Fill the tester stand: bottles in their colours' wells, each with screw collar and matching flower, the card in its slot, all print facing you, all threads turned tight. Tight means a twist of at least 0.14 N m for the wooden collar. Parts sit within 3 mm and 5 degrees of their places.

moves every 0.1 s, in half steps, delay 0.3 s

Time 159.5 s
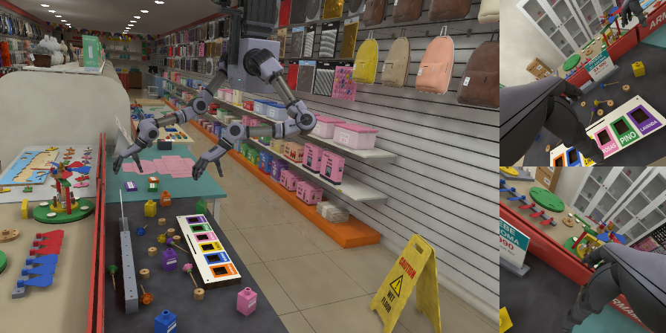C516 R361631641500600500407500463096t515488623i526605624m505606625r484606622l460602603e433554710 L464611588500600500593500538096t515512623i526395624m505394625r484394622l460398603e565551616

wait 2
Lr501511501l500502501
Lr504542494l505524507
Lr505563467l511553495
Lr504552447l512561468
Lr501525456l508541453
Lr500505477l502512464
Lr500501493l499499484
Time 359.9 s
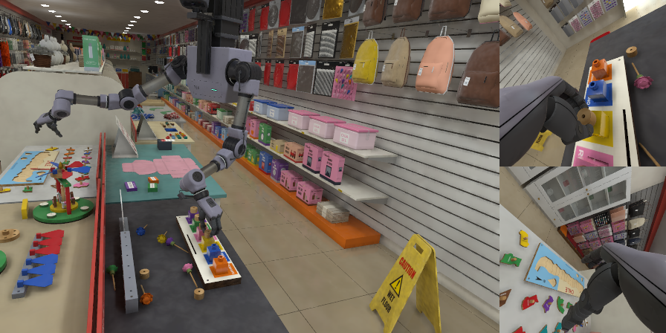C516 R240601686486582556401484499096t515488623i526605624m505606625r484606622l460602603e339552705 L471659551500600501425499566026t515474624i522433625m505435625r488457556l472460551e489589635

L502504500500610502500
L500502498500604502500
L502502499500600502500t501483496i499510497m500505498
L502504499501600502500t501484496
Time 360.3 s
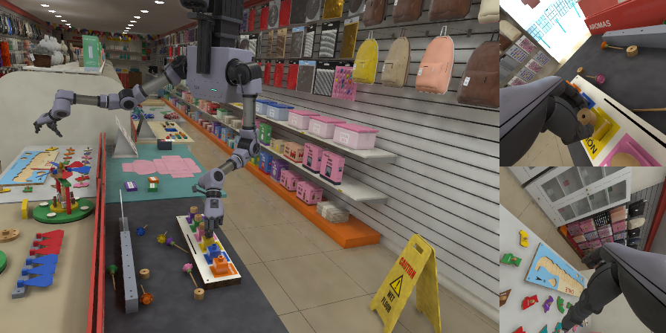C516 R240601687486582556401484499096t515488623i526605624m505606625r484606622l460602603e339552705 L471659552501600501500499600026t515475624i522433625m505435625r488457556l472460551e506590645

L500504498501600502500
L500502498502602500500
L502502500502606500500t501482495
L502504500502610500500
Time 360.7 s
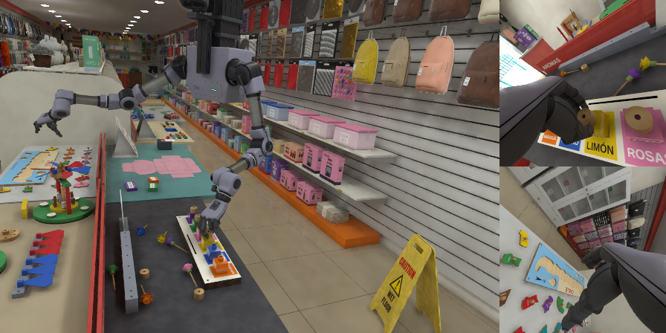C516 R240601687486582556401484499096t515488623i526605624m505606625r484606622l460602603e339552705 L471659551501600500568499574026t515475624i522433625m505435625r488457556l472460551e522587639

L502502499501614502500t501481495i499511497m500506498
L500502498502614500500t501481495i499513497m500507498
L500502498502616500500
L500502500502618500500
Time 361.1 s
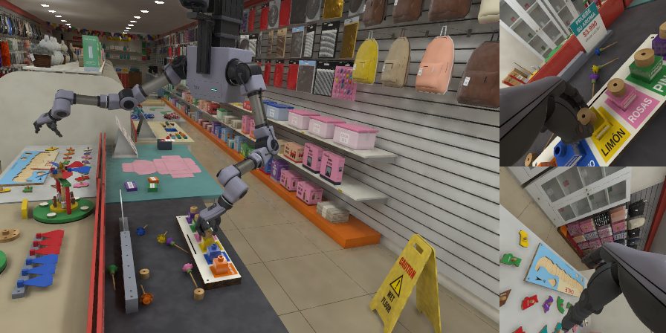C516 R240601686486582556401484499096t515488623i526605624m505606625r484606622l460602603e339552705 L471659551501600499600499503026t515474624i522433625m505435625r488457556l472460551e527583621

L500502500502616499500
L500504500503616497500t500483495
L500502500500614498500t501484496i499513497m500507498
L502502500500614498500t501485496
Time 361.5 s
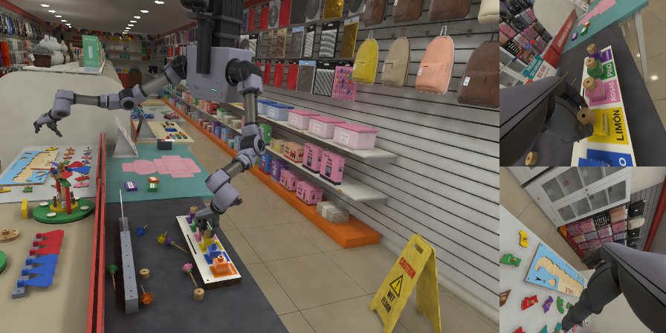C516 R240601686486582556401484499096t515488623i526605624m505606625r484606622l460602603e339552705 L471659551499600499567500426025t515473624i522432626m505434625r488457556l472460551e510580603

L500502500500600498500t501486496i499512497m500506498
L500502500501560496500
L500502500500522498500t501487497
Lt501486497
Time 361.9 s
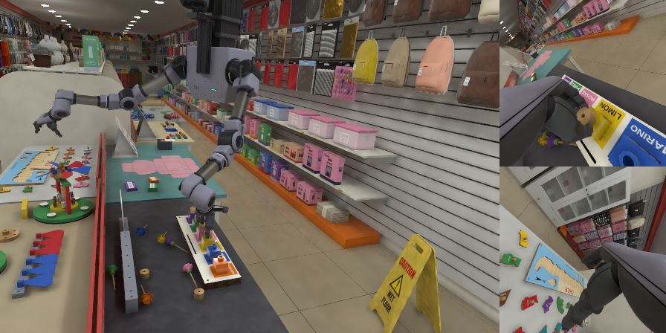C516 R240601687486582556401484499096t515488623i526605624m505606625r484606622l460602603e339552705 L470659551499600500491500400025t515473624i522432626m505434625r488457556l472460551e486574594

hold
L502502500498498500500t501490498i500508498m500504499
L504502499500494500500t500498500i500502500m500501500
L506502500500476500500t500500499i500499500m500499500
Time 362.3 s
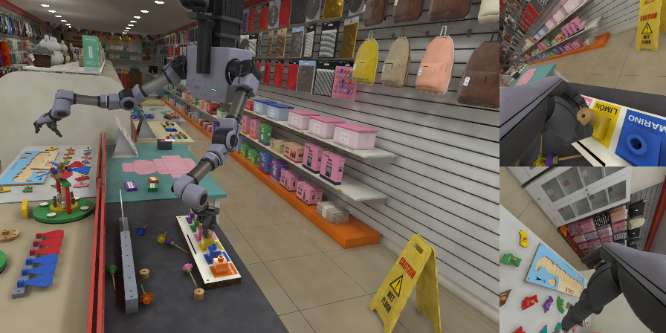C516 R240601687486582556401484499096t515488623i526605624m505606625r484606622l460602603e339552705 L470659551500600500473500404026t515474624i522432626m505434625r488457556l472460551e479573594

L504500499500436500500t501500500
L504500501500400500500t501500500i500499500m500499500
L504498501500382500500t501500500i500499500m500499500
L501498502500382500500t501503500i500496500m500497500
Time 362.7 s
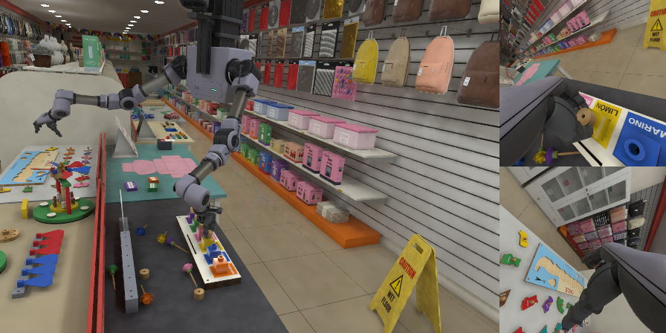C516 R240601686486582556401484499096t515488623i526605624m505606625r484606622l460602603e339552705 L471660551500600500486500401029t514476624i522431626m505433626r488457556l472460551e481574594

L498498501501380502500t500505500i500495500m500494499r500501504l500501503
L498498500501382504500t501505500m500494499r500502506l500501504
L500498500501382504500t500502500m500497500r500502508l500501505
L500500502499382504500l500501505
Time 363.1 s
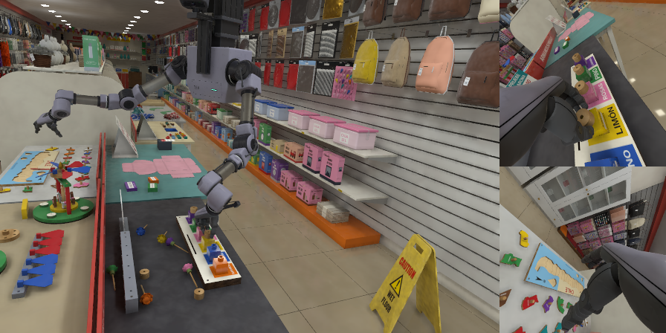C516 R240601687486582556401484499096t515488623i526605624m505606625r484606622l460602603e339552705 L471660552502600499565498424034t515478624i523429626m505430626r488457556l472460551e502579600

L498500501500382502500t500499500m500501500r500500504l500501504
L496498501500382502500i500501500l500501503
L496498501499388504500r500500502l500501502
L496498499497396503500
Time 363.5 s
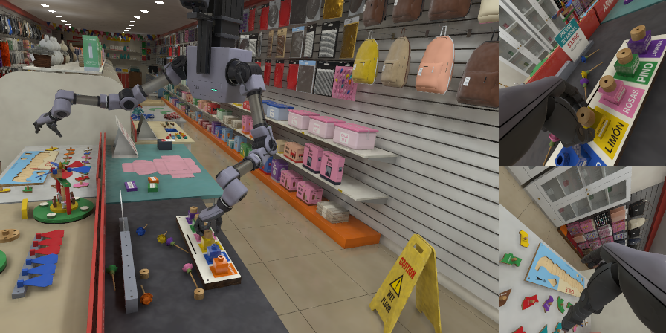C516 R240601686486582556401484499096t515488623i526605624m505606625r484606622l460602603e339552705 L471660552502600500600498499040t515481624i523426626m505426625r489460564l473462557e523582615

L496498499498396501500
L496498499498396501500
L498500500498396500500
L499500498498396500500
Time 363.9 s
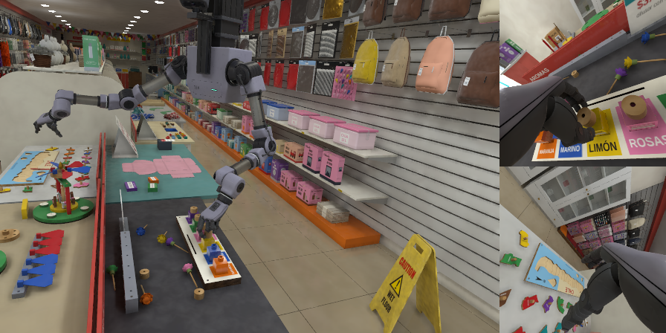C516 R240601687486582556401484499096t515488623i526605624m505606625r484606622l460602603e339552706 L471660551500600501569499572039t515480624i523427626m505426625r489460566l473463559e525586634

L497500497498390500500
L499500498498386500500
L499500498499380498500
L500500498500380498500
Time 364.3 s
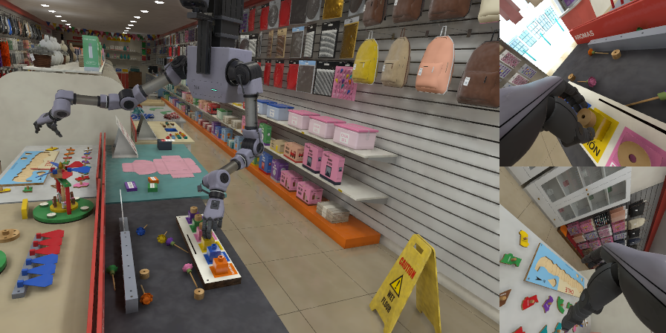C516 R240601687486582556401484499096t515488623i526605624m505606625r484606622l460602603e339552705 L471660551499600501500499600039t515480624i523427626m505426625r489460566l473463559e511589644

L501498496500382498500
L502498499500380498500
L500498500500382498500
L500498500500380498500
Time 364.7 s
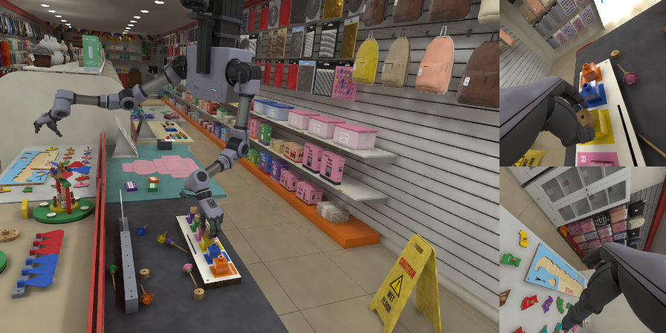C516 R240601687486582556401484499096t515488623i526605624m505606625r484606622l460602603e339552706 L471660551499600500423499564039t515480624i523427626m505426625r489460566l473463559e493590638

L502498499502380499500
L502498499502384500500
L502498500502404499500
L501496502502450499500
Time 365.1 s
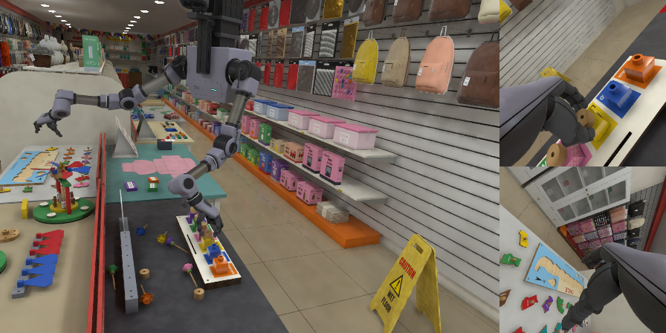C516 R240601686486582556401484499096t515488623i526605624m505606625r484606622l460602603e339552706 L471660551499600499401499483039t515480624i523427626m505426625r489460566l473463559e479585619

L501498502502484500500
hold
hold
L499498498500504500500t500497500i500505499m500503500
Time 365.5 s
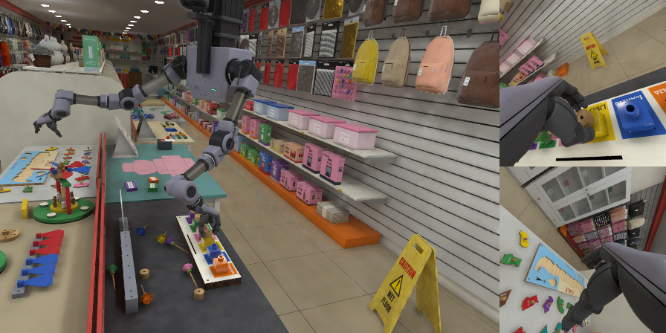C516 R240601686486582556401484499096t515488623i526605624m505606625r484606622l460602603e339552705 L471659551500600499425500434039t515480624i523427626m505426625r489460566l473463559e476578604

L500500500500510500500t500495500i499507499m500505500
L500500500500512500500
L500502500500518500500t500496500i500504500m500505500
L500502500500554500500t499500500i500499500m500499500
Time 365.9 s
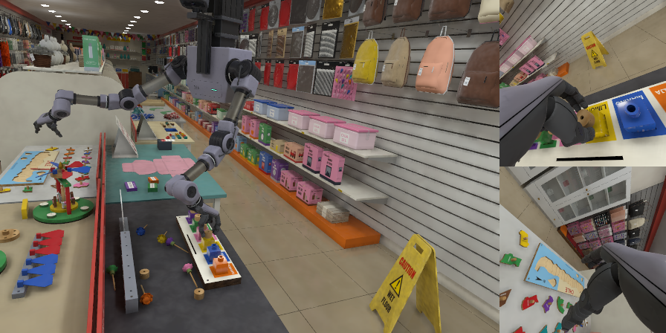C516 R240601686486582556401484499096t515488623i526605624m505606625r484606622l460602603e339552705 L471659551500600500424500435036t515479624i523429625m505428625r489460566l473463559e476578604

L498502500500592500500t501487497i500505499m500505498r500500499l500500499
L498504501500612500500t502474492i499512496m500511495r500500497l500500498
L498502500498616500500t504466487i499517494m500516493l500500497
L500502502498616500500t503470489m500516494r500500497
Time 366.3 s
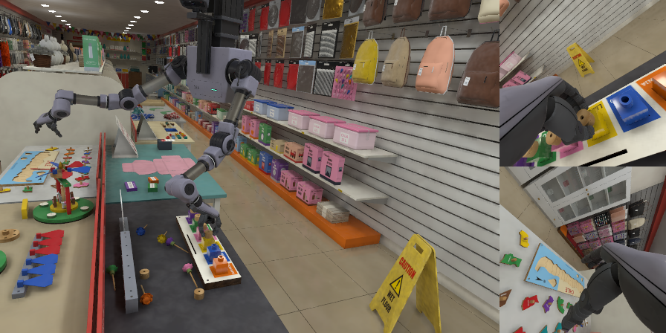C516 R240601686486582556401484499096t515488623i526605624m505606625r484606622l460602603e339552705 L471659551499600500408500461031t515477624i522432625m505430625r489460566l473463559e476580608

L501502502498618500500t502470488i499516495m500517494r500500497l500500498
L500502502498616500500t502471489l500500498
L501500502498618500500t502472490i499514496m500516495r500500497l500500498
L501502502498616500500t501474491i499512496m500514495r500499497l500500498
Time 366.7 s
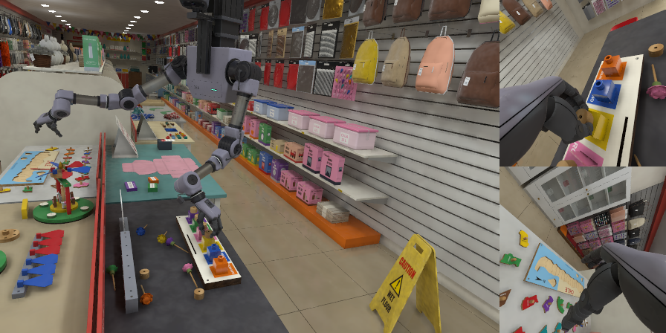C516 R240601687486582556401484499096t515488623i526605624m505606625r484606622l460602603e339552705 L470660551499600501410499544024t516472624i522435624m505432624r489460563l473463556e484588628

L502502500498616501500t501478493i499510497m500511496l500499498
L504502501500612502500t500482495i499508498m500509497r500499497l500499498
L504502501500606502500t500486496i500506499m500507498l500499498
L504502499500602502500t499487497i500505499m500506498r500499498
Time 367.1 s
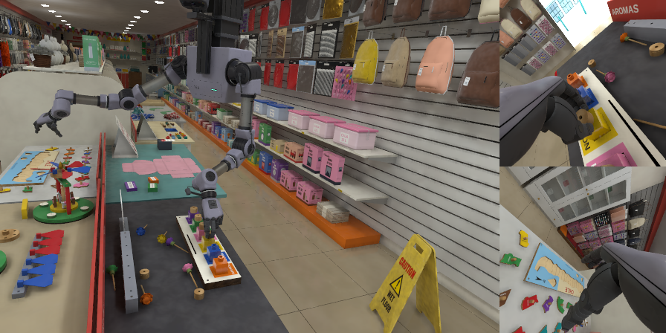C516 R240601687486582556401484499096t515488623i526605624m505606625r484606622l460602603e339552705 L470660551501600501475499597024t516473624i522436624m505433625r488459559l473463554e500590643

L504502499500600502500t499488497m500507498l500499499
L504502499500598502500t499486496i500507498m500508497r500499499
L504502501500600500500t499484496m500509497l500499499
L502502500500604500500t499483495i499508498l500499499
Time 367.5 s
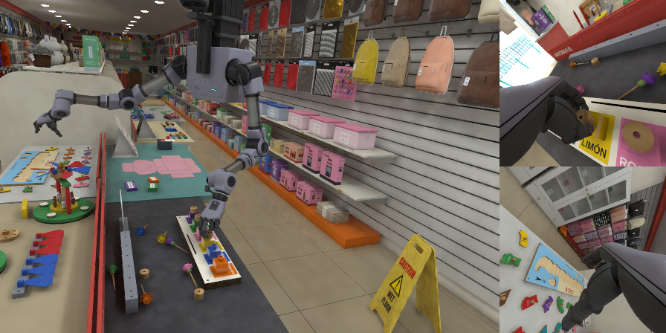C516 R240601687486582556401484499096t515488623i526605624m505606625r484606622l460602603e339552705 L470660552501600501550499587025t516473624i522435625m505432625r488458556l473462552e516588642

L502504500502606500500t500481494i499509497m500510496
L502502499503612503500
L503502497503618503500t500480494
L501502496502616500500t500478494m500510497
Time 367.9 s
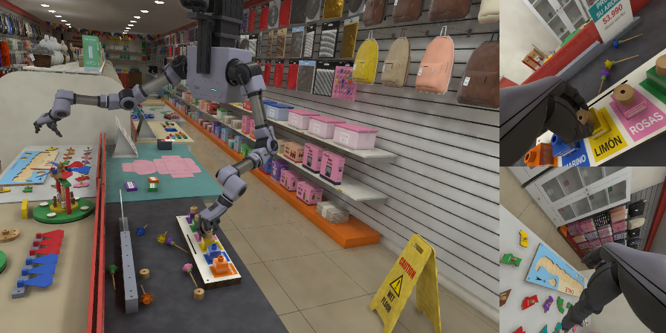C516 R240601686486582556401484499096t515488623i526605624m505606625r484606622l460602603e339552705 L471660552502600499595499530025t516473624i522435625m505433625r488457556l472460551e527584628

L499502498502618500500t500477493i499509498
L499502498502616500500i499510497m500511496
L499502498502616499500
L498502500500616498500t500479493
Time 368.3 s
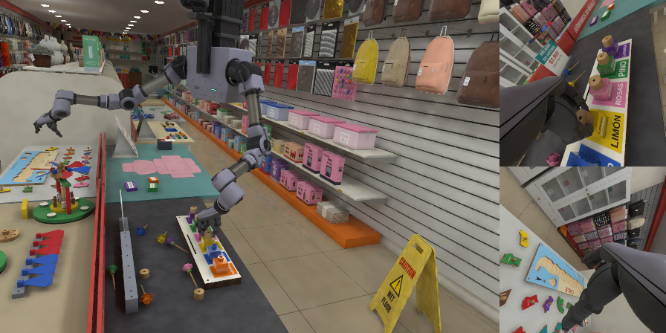C516 R240601686486582556401484499096t515488623i526605624m505606625r484606622l460602603e339552705 L471660552500600499585499447024t516473624i522436624m505433624r488457556l472460551e517581608

L498502500500618498500t500480494i499510497
L496500499500608498500t500481494m500511496
L496500501500568498500i499509497
L498500501501528496500
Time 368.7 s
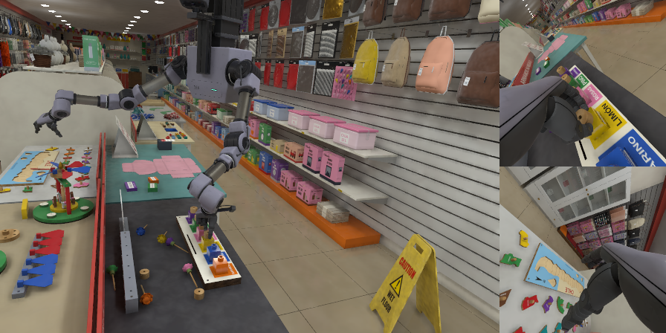C516 R240601686486582556401484499096t515488623i526605624m505606625r484606622l460602603e339552705 L472660551499600499515499401024t515473624i522435625m505432625r488457556l472460551e492576596

Lm500511497
hold
Lt500488497i500505499m500508498
Lt500486496i500506498m500509497
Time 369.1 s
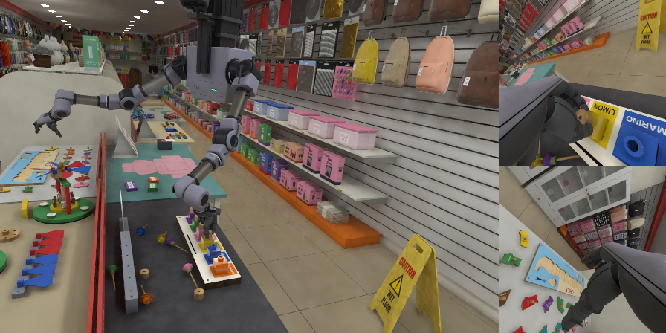C516 R240601686486582556401484499096t515488623i526605624m505606625r484606622l460602603e339552705 L471660551500600500473500404024t515473624i522435624m505432625r488457556l472460551e480573594

L500502502500496500500t500493498i500503499m500505498
L500500502500494500500t500499500i500501500m500501500
L500500502500468500500t501500500i500499500m500499500
L500500502500424500500t501500500
L500500500500392502500t500499500i500499500m500499500
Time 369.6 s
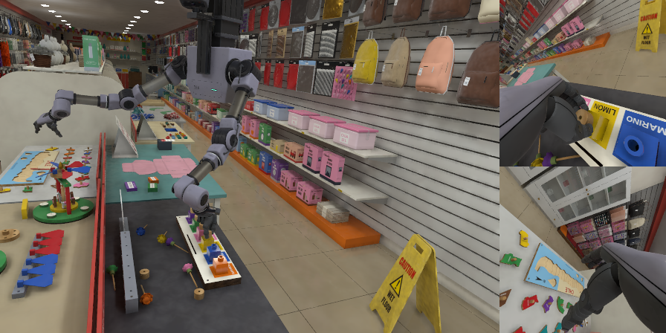C516 R240601686486582556401484499096t515488623i526605624m505606625r484606622l460602603e339552705 L471660551500600500474500403025t515474624i522435624m505432625r488457556l472460551e480573594

L502500500500382502500t500500499i500499500m500499500
L500500502500384502500t500504500i500495500m500496500r500500501
L498498500500382502500i501494500m500496499r500502505l500501504
L498498500500384502500i501494501m500497500r500503506l500501505
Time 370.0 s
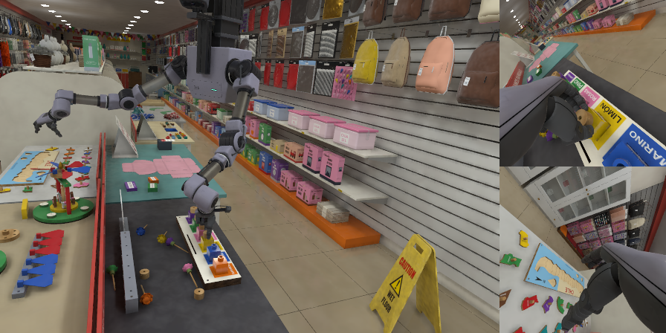C516 R240601686486582556401484499096t515488623i526605624m505606625r484606622l460602603e339552705 L471660551501600499523499403029t515476624i522434625m505430625r488457556l472460551e490576595

L498500500499384504500r500503507l500501506
L498500501499384504500m500501500r500501506l500501505
L500500502500382502500m500501500
L498500500498386501500l500501502
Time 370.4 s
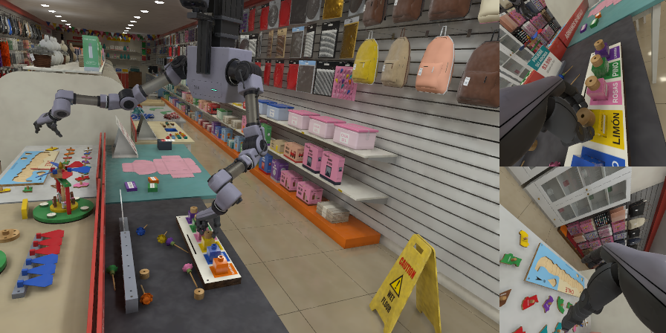C516 R240601686486582556401484499096t515488623i526605624m505606625r484606622l460602603e339552705 L471660552502600500589498455038t515479624i523428625m505426625r488459560l473461554e515581607

L496498499496392501500l500501501
L496498499496396501500
L498498500496402501500l500500501
L499500498496402499500
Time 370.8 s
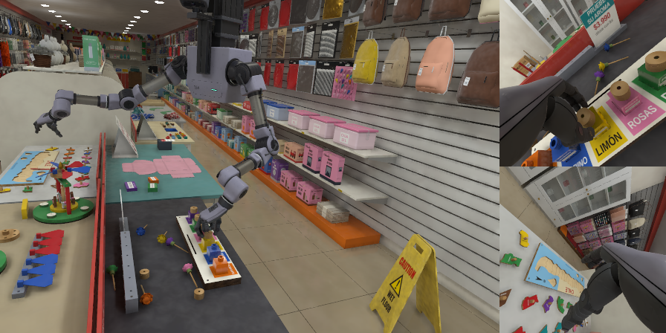C516 R240601687486582556401484499096t515488623i526605624m505606625r484606622l460602603e339552705 L471660552501600502593498537039t515480624i523426626m505426625r489460565l473462558e527584626

L499500498499398498500
L497500497499396498500
L499500498499392498500
L499500498499386498500
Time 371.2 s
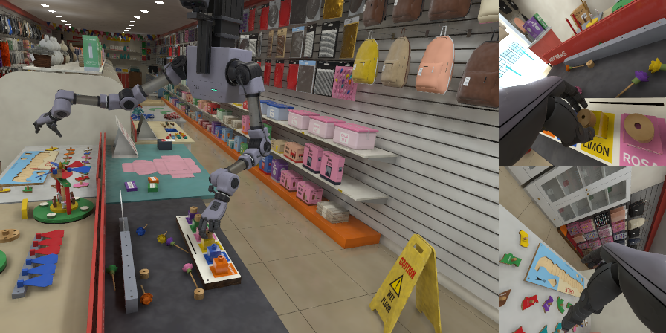C516 R240601687486582556401484499096t515488623i526605624m505606625r484606622l460602603e339552705 L471660552500600501542499591039t515480624i523426626m505426625r489460566l473462560e517588642

L499498498497384497500
L500498498499384498500
L500498498500384498500
L500498498501382496500
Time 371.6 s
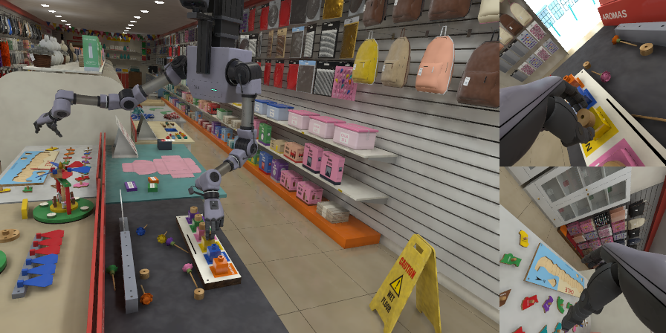C516 R240601687486582556401484499096t515488623i526605624m505606625r484606622l460602603e339552705 L471660551499600502463498593039t515480624i523426626m505426625r489460566l473462560e501590643

L500496498501382496500
L500498500502382499500
L502498500502384499500
L502496500502384499500
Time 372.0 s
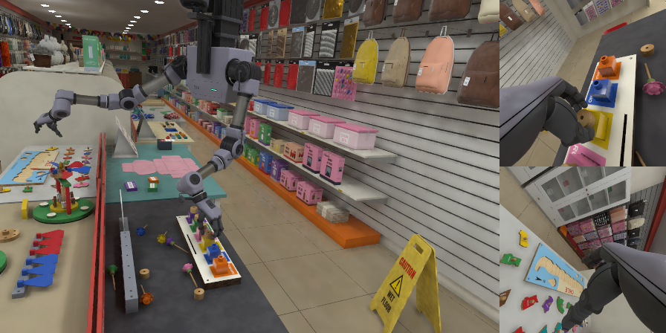C516 R240601687486582556401484499096t515488623i526605624m505606625r484606622l460602603e339552706 L471660551499600500405499532039t515480624i523426626m505426625r489460566l473462560e484588628

L500496500502414499500
L500496500502460499500
hold
hold
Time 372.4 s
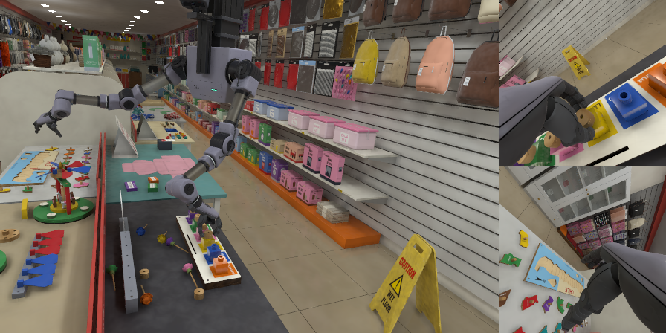C516 R240601686486582556401484499096t515488623i526605624m505606625r484606622l460602603e339552705 L471660551499600499414499448039t515480624i523426626m505426625r489460566l473462560e476580608

hold
hold
L500500500500504500500t500498500i500503499m500502500
L500500500500508500500t500496500i499506499m500505500
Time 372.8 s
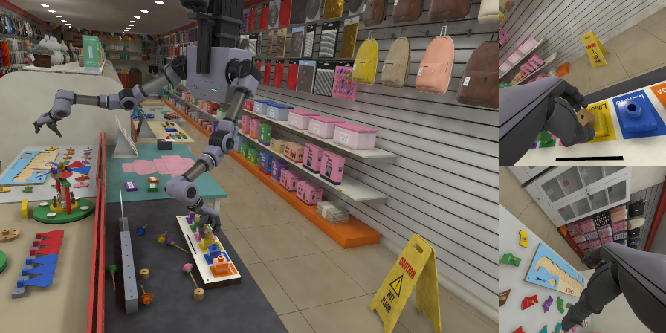C516 R240601687486582556401484499096t515488623i526605624m505606625r484606622l460602603e339552705 L471660551500600500425500434039t515480624i523426626m505426625r489460566l473462560e476577603

L500500500502510500500t500496500
L500500500500518500500t500496500i500504500m500505500
L500500498500554500500t500501500i500503500m500504500
L500504500500594500500t500496499i500501500m500502499
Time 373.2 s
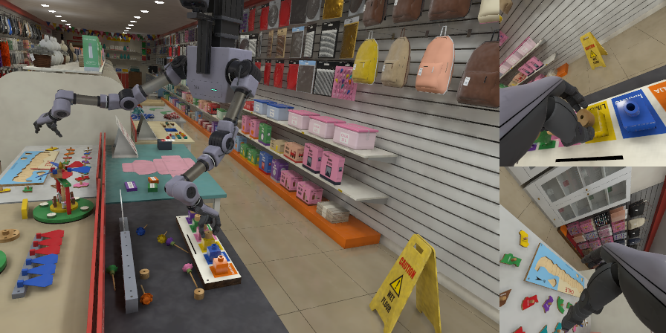C516 R240601686486582556401484499096t515488623i526605624m505606625r484606622l460602603e339552705 L471660551500600500423500436035t515478624i523429625m505428625r489460566l473462560e476578604

L498504501500614500500t501482495i499507498m500508497r500499498l500500498
L498502501498616500500t503468489i499512496m500513494r500500497
L500502502498616500500t503466487i499515495m500515494l500500497
L500502500498616500500i499515495m500517493r500500497
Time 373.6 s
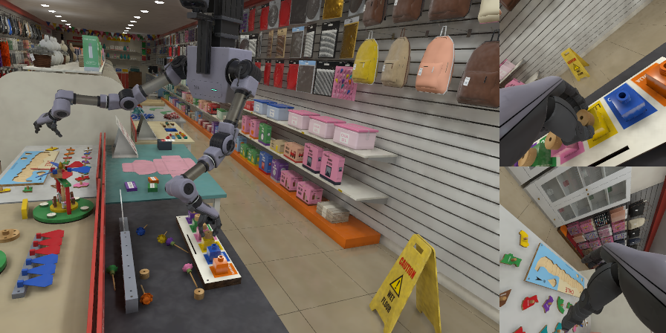C516 R240601686486582556401484499096t515488623i526605624m505606625r484606622l460602603e339552705 L471660551500600501405500470030t515477624i522433625m505432625r489460566l473462560e477582612

L500502502498618500500i499515495r500500497l500500498
L501502502498616501500t502469489i499515496l500500498
L502502500500618502500t502471489i499514496m500516494r500500497l500500498
L504502501500616500500t502473491i499513497m500515495l500500498
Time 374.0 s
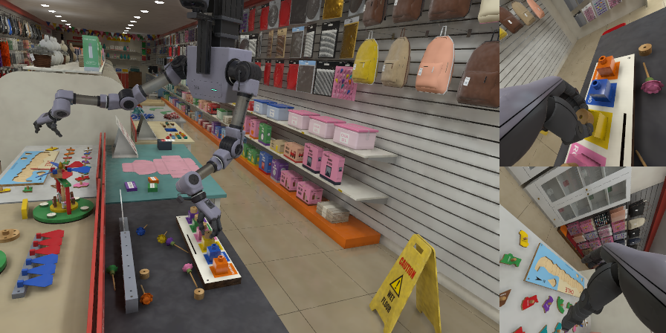C516 R240601687486582556401484499096t515488623i526605624m505606625r484606622l460602603e339552705 L470660551500600501415500553025t516473623i522434624m505432625r489460562l473462557e487589633

L504502501498610501500t502476492i499510497m500512496r500499497l500499498
L504502501498606501500t501480494i499508498m500511497l500499498
L504502501500600502500t501482495i500507498m500509497l500499498
L504502499500598502500t501484496i500506498r500499499l500499498
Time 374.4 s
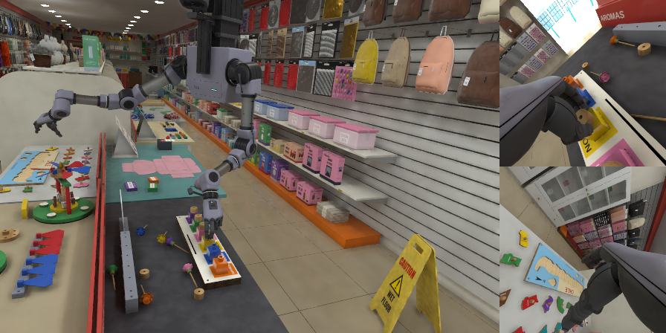C516 R240601687486582556401484499096t515488623i526605624m505606625r484606622l460602603e339552705 L470660551501600501485499599025t515473624i522434625m505432625r489460559l473462555e505590644

L504504499500596502500
L502504500500598500500t501481495i499507498m500510496r500499499l500499499
L502504500502604500500t501477493i499509498m500512496r500499499l500499499
L502502499502610500500t501474491i499510497m500513495
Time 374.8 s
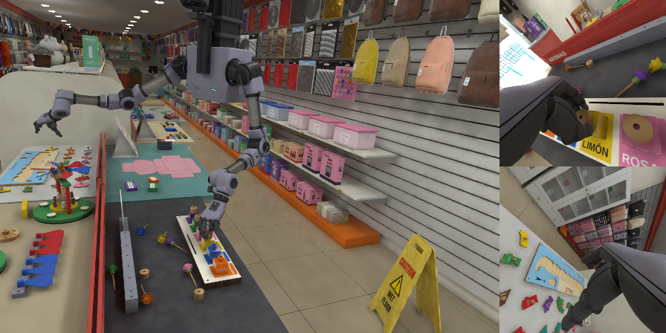C516 R240601687486582556401484499096t515488623i526605624m505606625r484606622l460602603e339552705 L470660552501600500558499582026t515474624i522434625m505432625r488459557l473461552e520588639

L502502499501614502500t502473491i499510497
L502502499501614502500
L501502496502616500500
L501502496502616499500
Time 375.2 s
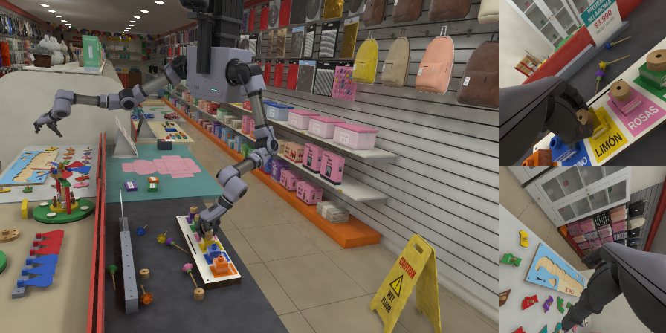C516 R240601687486582556401484499096t515488623i526605624m505606625r484606622l460602603e339552705 L471661552502600499598499519026t515474624i522435624m505433625r488457556l472460551e526583623

L500502498502616499500t501475492m500512496
L499502498502618499500
L499502498502616499500t501477492
L499502498500616498500
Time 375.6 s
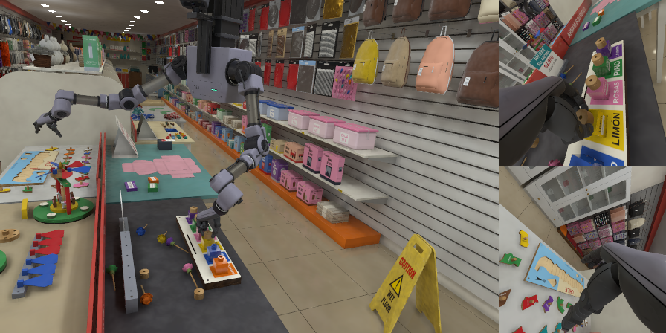C516 R240601686486582556401484499096t515488623i526605624m505606625r484606622l460602603e339552705 L471661552500600499579499439025t516473624i522434624m505432625r488457556l472460551e511581604

L498500500500610498500
L498500501500570498500t501478493i499510498
L498500501500528498500
hold
